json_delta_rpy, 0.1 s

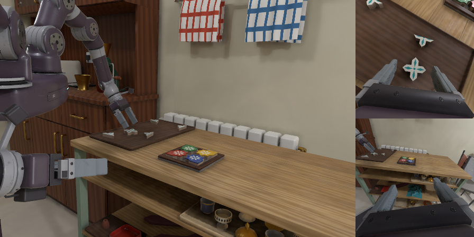R 246 -330 911, 70 66 -26, 71 -64 28, 94. L 356 440 806, 50 -25 -83, -45 -89 0, 89. Base. Camera 324 -826 1120, 20 95 -22, 98 -20 4

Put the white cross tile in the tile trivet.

{"left": {"position": {"x": 2.6, "y": -2.4, "z": -4.4}, "rotation": {"roll": 0.0, "pitch": 0.0, "yaw": 0.5}}}
